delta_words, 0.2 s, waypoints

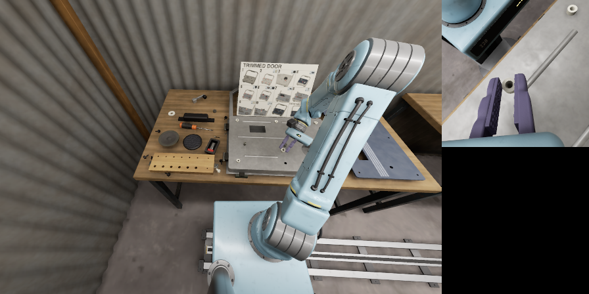R 268 522 366, -54 61 -59, -74 -1 67, 17. Base. Head 0 55. Camera 665, 0 82 57, 100 0 0

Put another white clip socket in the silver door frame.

R right 46 down 10 away 10 tipnear 6 cw 3 tipleft 6 close 17 B500500500
